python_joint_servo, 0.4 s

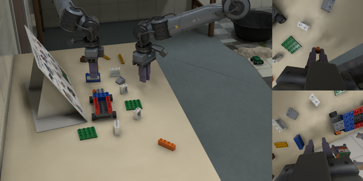R joints 11 28 -59 101 -72 -65 9, 228 -104 91, 0 0 -100, 86 52 0, 29. L joints -12 30 -60 108 -16 -75 -16, 127 79 70, 0 0 -100, -100 9 0, 14. Torso joints 698. Base. Camera 1465 940 925, -72 -49 -50, -55 84 -3
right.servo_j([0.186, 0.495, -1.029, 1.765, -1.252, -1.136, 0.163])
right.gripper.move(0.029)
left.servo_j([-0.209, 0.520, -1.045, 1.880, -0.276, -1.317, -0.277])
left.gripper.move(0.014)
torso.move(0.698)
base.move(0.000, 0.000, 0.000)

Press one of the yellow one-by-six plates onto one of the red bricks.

right.servo_j([0.027, 0.748, -1.148, 1.960, -0.820, -1.142, 0.156])
left.servo_j([-0.216, 0.372, -0.940, 1.827, -0.205, -1.392, -0.185])
left.gripper.move(0.000)
